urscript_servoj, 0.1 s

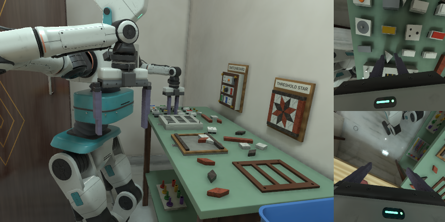R joints 123 83 -103 133 -73 102 -90, 300 -330 181, 0 0 -100, 63 78 0, 128. L joints 113 114 -120 133 77 -90 -24, 237 441 30, 0 0 -100, 71 70 0, 36. Torso joints 340. Base. Camera 593 -890 392, -27 93 -25, 95 30 6
servoj([2.1471, 1.4432, -1.7971, 2.3162, -1.2819, 1.7753, -1.5688]) # right
rq_move(0) # right
servoj([1.9768, 1.9980, -2.0912, 2.3246, 1.3492, -1.5782, -0.4219]) # left
rq_move(183) # left
set_torso([0.340])
set_base([0.000, 0.000, 0.0000])

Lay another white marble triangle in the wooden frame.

servoj([1.9655, 1.9913, -2.1022, 2.3204, 1.3394, -1.5586, -0.4185]) # left
rq_move(254) # left
